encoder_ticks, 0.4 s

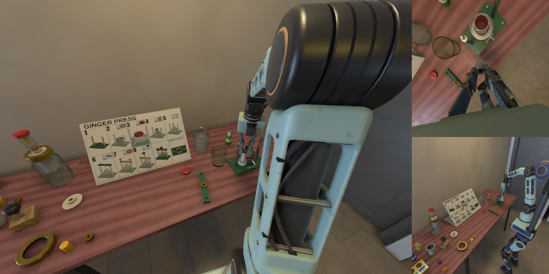R joints 16 11 -8 108 1 55 2, 449 -178 1124, 9 -5 -99, -44 -90 0, 19. Torso joints 423. Base. Camera 4 115 1574, 78 -19 -60, -24 -97 0
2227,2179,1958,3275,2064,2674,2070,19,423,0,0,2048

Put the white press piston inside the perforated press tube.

2227,2177,1958,3276,2063,2673,2071,14,423,3,-24,2048
